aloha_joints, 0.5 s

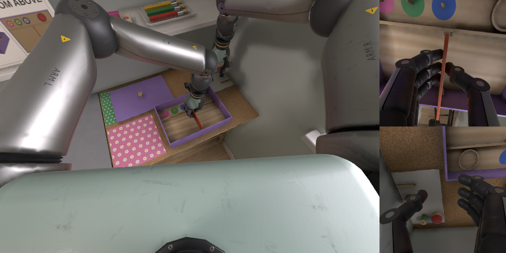R joints 106 18 -120 67 -73 23 27, 654 -178 169, 1 0 -100, -36 93 -1, 50, tips 0 -35 145, 23 33 147, 0 33 147, -23 32 147. L joints 100 -5 -116 88 -70 8 -66, 482 -44 80, 4 11 -99, 38 -92 -8, 0, tips 0 10 145, 23 -7 146, 0 -7 146, -23 -7 146. Torso joints 747. Base. Head -4 64. Camera 118 -6 652, 44 -3 -90, -6 -100 0
[1.742, -0.084, -2.024, 1.533, -1.217, 0.148, -1.145, 0.00, 0.000, 0.010, 0.145, 0.023, -0.007, 0.146, 0.000, -0.007, 0.146, -0.023, -0.007, 0.146, 1.847, 0.311, -2.087, 1.165, -1.271, 0.397, 0.475, 0.39, 0.000, -0.035, 0.145, 0.023, 0.033, 0.147, 0.000, 0.033, 0.147, -0.023, 0.032, 0.147, 0.747, 0.000, 0.000, 0.000, -0.064, 1.115]

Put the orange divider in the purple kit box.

[1.739, -0.088, -2.030, 1.539, -1.210, 0.126, -1.141, 0.00, 0.000, -0.013, 0.132, 0.023, 0.005, 0.140, 0.000, 0.005, 0.140, -0.023, 0.005, 0.140, 1.847, 0.310, -2.087, 1.165, -1.271, 0.397, 0.475, 0.39, 0.000, -0.035, 0.145, 0.023, 0.033, 0.147, 0.000, 0.033, 0.147, -0.023, 0.033, 0.147, 0.747, 0.000, 0.000, 0.000, -0.064, 1.115]
